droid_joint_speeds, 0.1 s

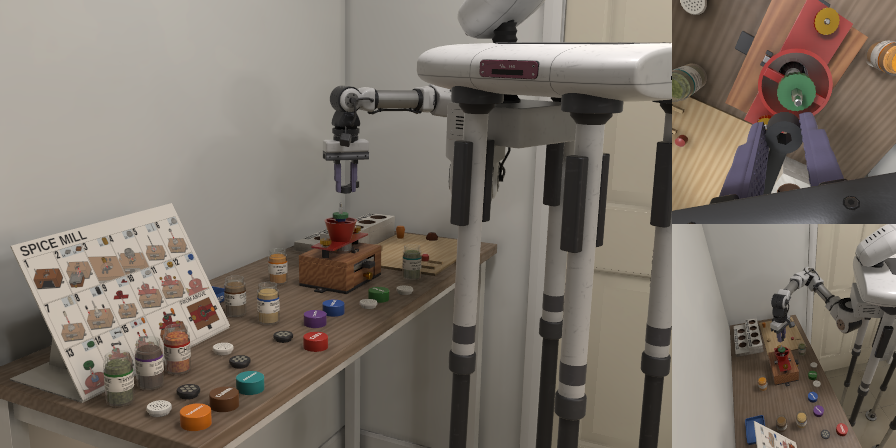R joints 53 110 -72 125 -64 92 103, 587 94 247, 0 0 -100, 45 89 0, 27. Torso joints 688. Base. Camera -942 1361 620, 76 -61 -23, -63 -78 0

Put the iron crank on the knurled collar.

[-0.15, 0.05, -0.15, 0.02, -0.04, -0.12, 0.58, 1.00, -0.002, 0.000, 0.000, 0.00]
